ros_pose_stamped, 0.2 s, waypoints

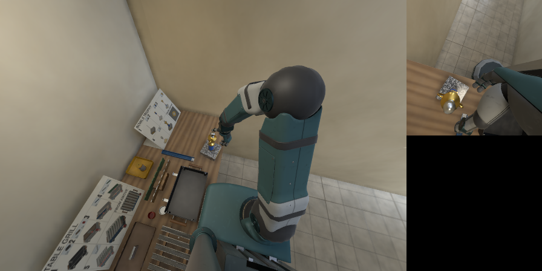R 441 212 325, 30 57 -76, -29 -71 -65, 80, tips 15 -1 124, 21 94 125, 4 94 125. Camera 6 190 1026, 51 13 -85, 26 -97 0
pose: {position: {x: 0.4408, y: 0.2125, z: 0.3253}, orientation: {x: -0.919, y: 0.192, z: -0.094, w: 0.332}}
gripper: {position: 0.0796}
thumb: {thumb_x: 0.0151, thumb_y: -0.0007, thumb_z: 0.1244}
index: {index_x: 0.0215, index_y: 0.0942, index_z: 0.1253}
middle: {middle_x: 0.0036, middle_y: 0.0936, middle_z: 0.1255}

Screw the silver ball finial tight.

pose: {position: {x: 0.4158, y: 0.1943, z: 0.3359}, orientation: {x: -0.931, y: 0.071, z: -0.084, w: 0.349}}
gripper: {position: 0.0797}
thumb: {thumb_x: 0.0155, thumb_y: -0.0012, thumb_z: 0.1242}
index: {index_x: 0.0214, index_y: 0.0936, index_z: 0.1253}
middle: {middle_x: 0.0037, middle_y: 0.0935, middle_z: 0.1255}
